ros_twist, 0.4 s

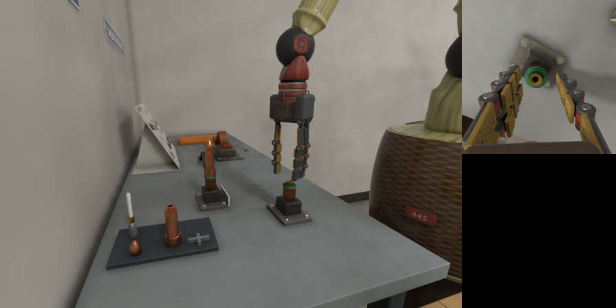R 438 -208 129, 0 0 -100, 25 -97 0, 46. Base. Camera 843 177 311, -51 -82 -26, -85 53 -1

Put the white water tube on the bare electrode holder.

twist: {linear: {x: 0.191, y: -0.055, z: 0.063}, angular: {x: 0.00, y: 0.00, z: 0.00}}
gripper: {position: 0.046}
cmd_vel: {linear: {x: 0.000, y: 0.000}, angular: {z: 0.000}}
